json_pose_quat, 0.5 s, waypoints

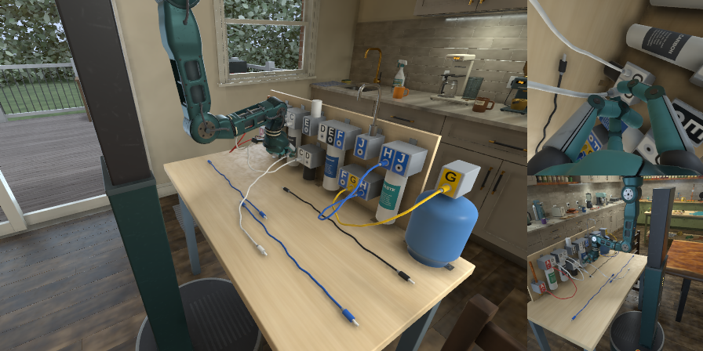R 466 55 157, 66 23 -72, 74 -3 67, 22, tips 0 29 107, 11 6 151, -14 8 153. Base. Camera -134 -735 579, 47 75 -46, 85 -53 0
{"arm": {"position": [0.466, 0.055, 0.157], "rotation": [0.173, 0.635, 0.674, 0.334], "gripper": 0.022, "thumb": [0.000, 0.029, 0.107], "index": [0.011, 0.006, 0.151], "middle": [-0.014, 0.008, 0.153]}, "base": [0.000, 0.000, 0.000]}

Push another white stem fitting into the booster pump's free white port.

{"arm": {"position": [0.501, 0.020, 0.131], "rotation": [0.193, 0.682, 0.634, 0.308], "gripper": 0.007, "index": [-0.006, -0.004, 0.139], "middle": [0.006, -0.003, 0.141]}}
